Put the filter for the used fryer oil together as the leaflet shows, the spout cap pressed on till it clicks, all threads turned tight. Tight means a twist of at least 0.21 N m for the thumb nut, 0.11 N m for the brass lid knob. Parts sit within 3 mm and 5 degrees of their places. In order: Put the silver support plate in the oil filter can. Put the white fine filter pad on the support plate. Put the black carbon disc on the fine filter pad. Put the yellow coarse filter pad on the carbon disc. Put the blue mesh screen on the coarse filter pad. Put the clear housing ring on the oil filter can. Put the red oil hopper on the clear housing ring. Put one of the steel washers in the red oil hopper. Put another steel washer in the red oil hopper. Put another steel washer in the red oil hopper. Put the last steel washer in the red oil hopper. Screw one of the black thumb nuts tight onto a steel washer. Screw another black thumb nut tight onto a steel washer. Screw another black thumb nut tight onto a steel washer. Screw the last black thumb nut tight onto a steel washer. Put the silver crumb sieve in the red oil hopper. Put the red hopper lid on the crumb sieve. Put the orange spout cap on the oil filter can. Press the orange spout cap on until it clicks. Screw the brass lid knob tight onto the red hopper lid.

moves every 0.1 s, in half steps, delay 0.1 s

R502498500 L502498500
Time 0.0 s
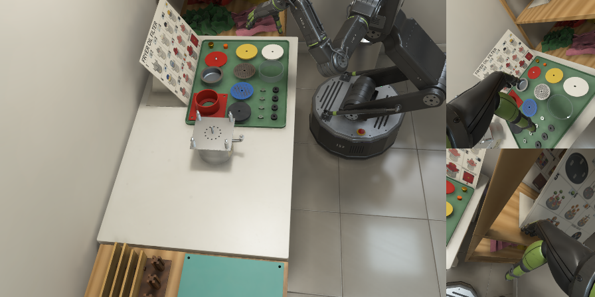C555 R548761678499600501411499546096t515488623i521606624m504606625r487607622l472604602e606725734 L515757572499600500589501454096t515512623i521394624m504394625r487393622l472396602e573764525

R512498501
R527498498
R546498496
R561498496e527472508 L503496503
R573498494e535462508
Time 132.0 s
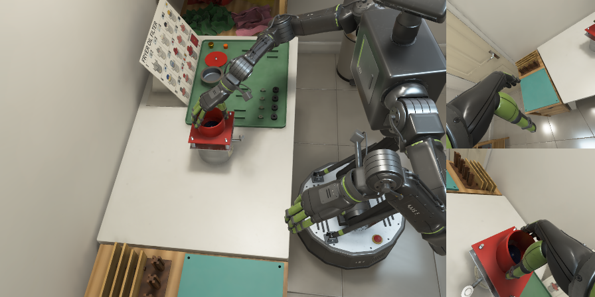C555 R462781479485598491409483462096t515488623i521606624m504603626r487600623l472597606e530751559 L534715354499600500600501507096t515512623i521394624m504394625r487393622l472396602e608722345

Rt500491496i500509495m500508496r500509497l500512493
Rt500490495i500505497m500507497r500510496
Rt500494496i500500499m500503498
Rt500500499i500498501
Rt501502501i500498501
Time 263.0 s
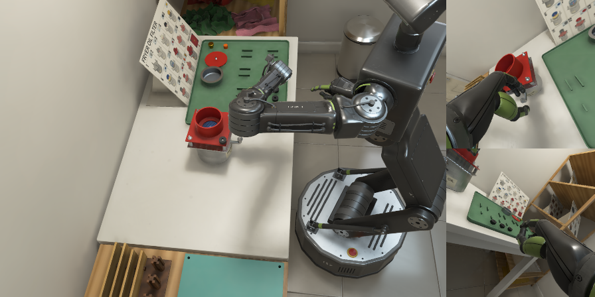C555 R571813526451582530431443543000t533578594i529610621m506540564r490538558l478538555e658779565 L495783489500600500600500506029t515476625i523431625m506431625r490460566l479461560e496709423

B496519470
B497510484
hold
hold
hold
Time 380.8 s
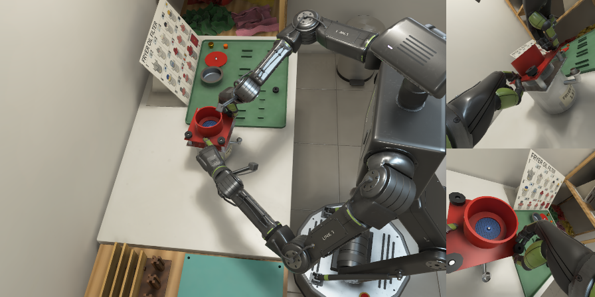C555 R478787492501600500431500573025t514526624i524567625m506567625r490540564l479540557e547723525 L458800452471581550541558430000t533422595i529390622m505460564r490462558l478463555e531779354

R502496500500434502500 Li500506502
R500498500500482502500t501499500i500496500m500496500
R500500498500540500500t501509498i499495498m500497498r500500499e475502476 Li500505502
R500500498500586500500t502519494i499491496m499494496r500500497l501501498
R500498498500608500500t503521494i498491497m500493497e438514430
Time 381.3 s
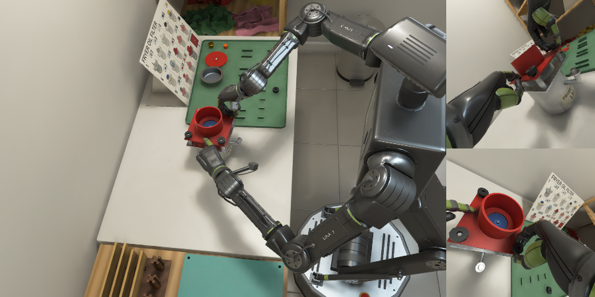C555 R478787493500600500420500560021t514528624i524564626m506564625r490540565l478539559e553721532 L458800452470581550541558430000t533422595i529390622m505460564r490462558l478463555e530779354

R500498498502612500500i499491497m500492497r500500497l501501497 Li500504501
R500496500502612499500t504520494i498490497r500500497
R500498500500604498500t503515496i499493498m500494498r500500498e453520419
R502498500502568500500t501505499i499498499m500498499r500500501l500500501 Li499507502
R502496500502520500500t501499500i500501500m500501500
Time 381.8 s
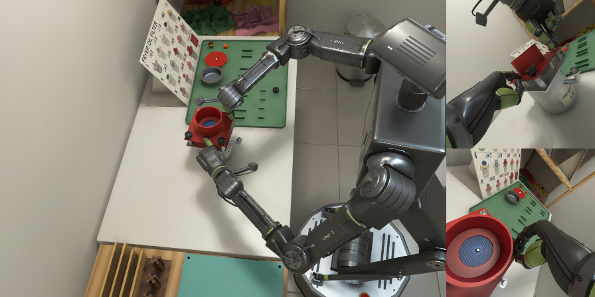C555 R478787492500600500503500600020t512529624i524564625m507564625r490540561l479540556e539726512 L458800452471581550541558430000t533422595i529389621m505460564r490462558l478463555e530780354

R502498500500462500500t501496500i500503500m500503500
R501498502500414500500 Li499507502
R504498501498394501500t500498500e544476574
R504496501498392501500i500502500 Li499507502
R502496500498392501500t501500500m500501500r500500502l500500501
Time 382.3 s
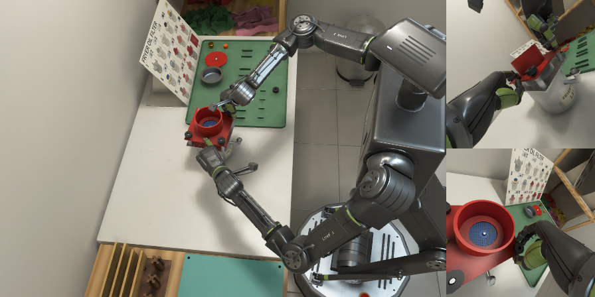C555 R478787492500600500447500585027t513525624i524567625m507567625r490540563l479540557e544724521 L458800452471581550541558430000t533422595i529390621m505460564r490462558l478463555e530780354

R502498500500398500500t502505500i500496500m500496500r500500503l500499503e556486560 Li499507503
R502498500500436500500 Li499508503
R500498500498484501500
R499498498498540501500t501504499i499498499m500499499 Li500507502
R500498498500586500500t501514496i499494498m499495498r500501498l501500498e450510449
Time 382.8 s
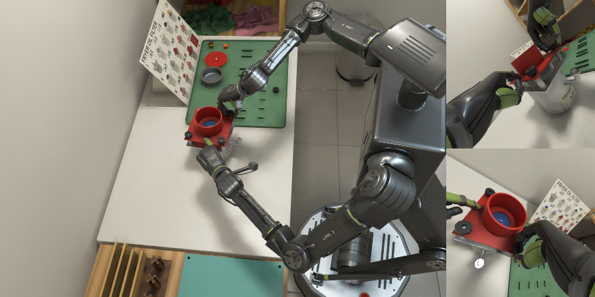C555 R478787493500600500411500546023t514527624i524565625m507565625r490540566l478539560e555721534 L459800453471581550541558430000t533422595i528390621m505460564r490462558l478463555e530780354

R500498498502608499500t503523492i498491497m499490496r500500497
R500498500502614499500i499491497l501500497
R500498500502612499500t504522493i498490497m500489496r500500497l501500497e444522415
R501498502502604499500t503517495i499493498m500492497l501500498
R502498500502568500500t501506499i499498500m500497499r500501500l500500501
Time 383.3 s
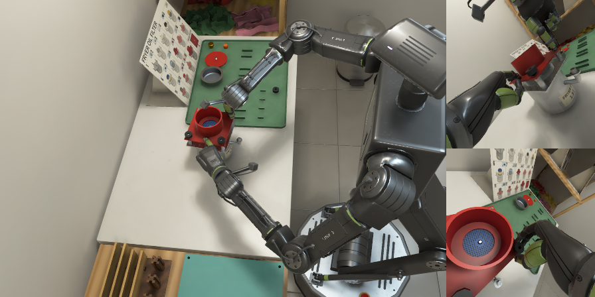C555 R478787492500600500488500599019t513530624i524563625m506565625r490540562l479539556e541725516 L458800452471581550541558430000t533422595i529390621m505460564r490462558l478463555e530780354

R504498501502530500500t501499500i500502500m500501500r500500502
Rt501497500i500503500m500503500
Li499508503
R502498500
hold
R502498500500492500500
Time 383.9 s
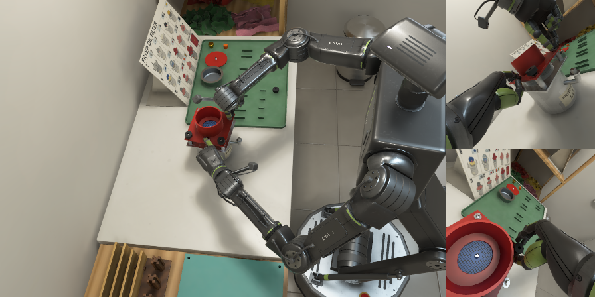C555 R478787492500600500510500600026t513526624i524567625m506568625r490540564l479539558e538728510 L458800452471581550541558430000t533422595i529390621m505460564r490462558l478463555e530780354

R502498500498454500500i500501500r500500501l500500501
R502498500498412500500t501499500m500501500e531476561
R504496501500394502500i500502500r500500502l500500501
R504498501498392501500
R502498500498392501500l500500501e561482574
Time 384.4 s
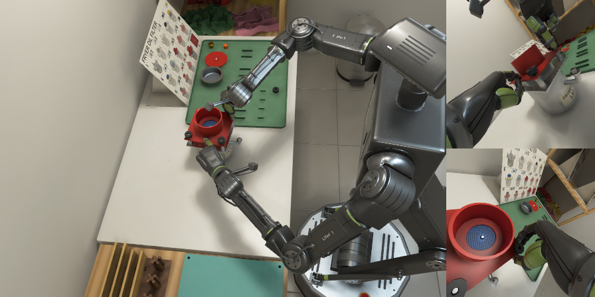C555 R478787492500600500456500590027t514526624i524568625m506569625r490540565l479539559e544724521 L458800452471581550541558430000t533422595i529390621m505460564r490462558l478463555e530779354

R502498500500396502500t501504501i500497501m500496501
R502496500500434502500
R502498500498484500500i500496500m500495500
R499498498498542500500t500503499m500498499 Li500507502
R499500498500588500500t501512496i499494498m500495497r500500498l501500498e447508447
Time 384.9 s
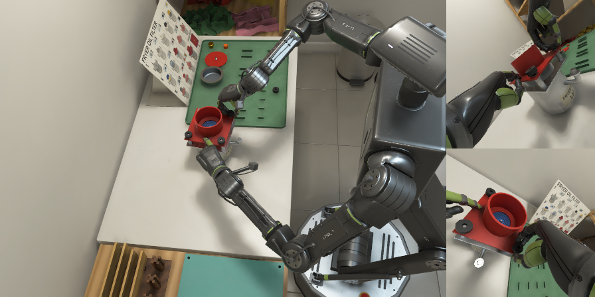C555 R478787493500600500409500542023t515528625i524566626m506565626r490540566l478539560e556721534 L458800453470581550541558430000t533422595i528390622m505460564r490462558l478463555e531779354

R500500498502608500500t502520493i499491497m500492496r500500497
R500498498502612499500t503519494l501500497
R500496500502612499500t504520494i499491498m500492497r500500497l501500497e444522415
R500496500502606499500t503515496i498493498m500494498l500500498
R502496500502568500500t501505499i499498500m500498500r500500501l500500501
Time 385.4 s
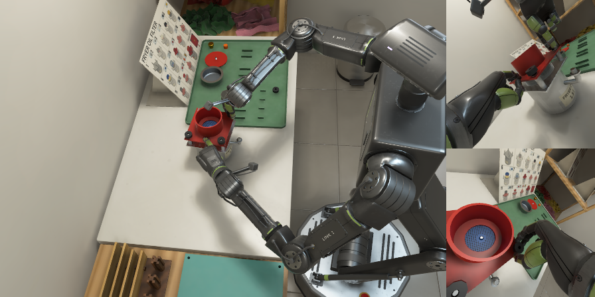C555 R478787492500600500479500598020t513529624i524564625m506564624r490540563l479539556e541726517 L458800452471581550541558430000t533422595i529390621m505460564r490462558l478463555e530780354

R502498500502520500500t501499500i500502500m500501500
R502498500500462500500t501497500i500503500m500503500
R502498500498414501500e531476561
R501496502498394501500
R504498501500390500500
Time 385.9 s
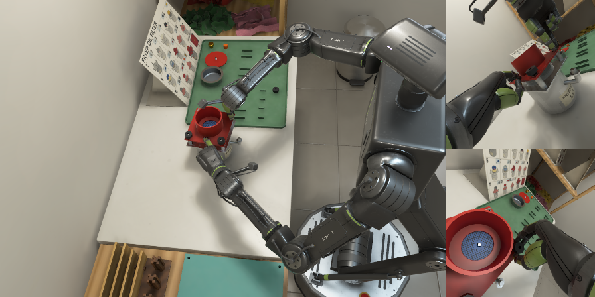C555 R477787492500600500476500597025t514527624i524567625m506567625r490540564l479539557e542725517 L458800452471581551541558430000t533422595i529390621m505460564r490462558l478463555e530780354

R502498500500390500500e561482574
R502498500498398501500t501505500i500495500m500496500r500500502l500500502
R502496500498436501500
R502498500500482502500t501499500i500495500m500496500 Li499507503
R500500500500540500500t501509498i499496499m500497499e475504476
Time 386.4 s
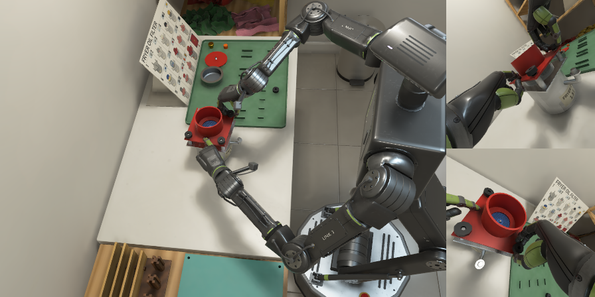C555 R478787493500600500409500542023t515528624i524565626m506565625r491540565l479539559e555721534 L458800452471581550541558430000t533422595i529390621m505460564r490462558l478463555e530780354

R500500498500588498500t501519494i498492497m499493497r500500497l500500498
R500500498500608500500t502524492i498491497m499491496l501500497e438514430
R500498500502610500500t503521493m499492496 Li500506502
R500498500502612499500t504521493i499490497m500491496r500500497l501501497 Li500505502
R502498500502604499500t503516496i499493498m500493498l500500498e453522419
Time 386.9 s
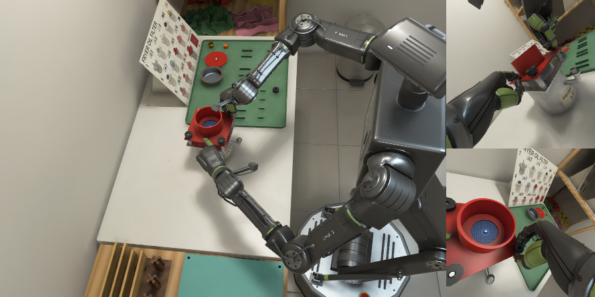C555 R478787492500600500459500591020t513529624i524564625m506564625r491540563l479539557e544724521 L458800452471581551541559430000t533422595i529390622m505460564r490462558l478463555e530779354

R502498500502566500500t501505499i500497499m500497499r499500500l500500501
R502498500500520500500t500499500i500501500m500501500r500500502 Li499505501
R501498502498460500500t500497500i500503500m500503500
R501498502498414500500e533478561
R503498503500394502500m500501500 Li499508502
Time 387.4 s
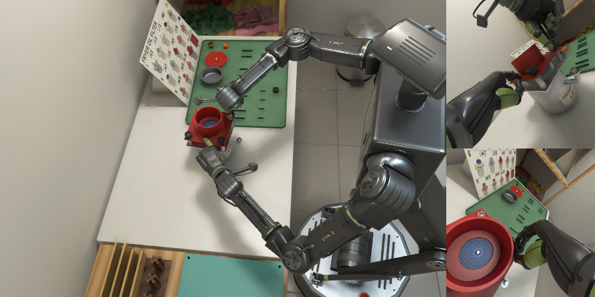C555 R477787492500600500495500600024t514527624i524566625m506566625r491540563l479539557e539727513 L458800452471581550541558430000t533422595i529389621m505460564r490462558l478463555e530780354

R504498501500390502500
R502498499498392500500e561484574
R502498500498398500500t501504500i500495500m500495500r499500503l500500503 Li499508503
R502496500500434502500
R502498500500482502500t501504500l500500502
